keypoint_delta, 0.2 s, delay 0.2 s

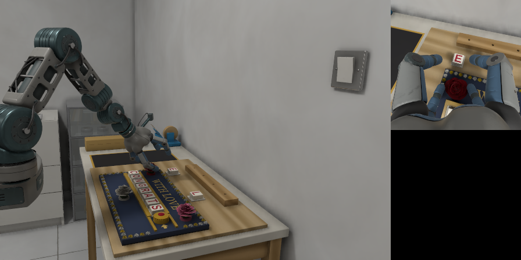R -139 392 1217, 55 72 43, 3 50 -87, 88, tips 0 -53 157, 53 0 158, 0 54 157, -53 0 157. Camera 484, 1 22 97, 100 -3 0

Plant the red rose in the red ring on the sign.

R491438493500487525502515475t500482500i518500500m500518500r482500500
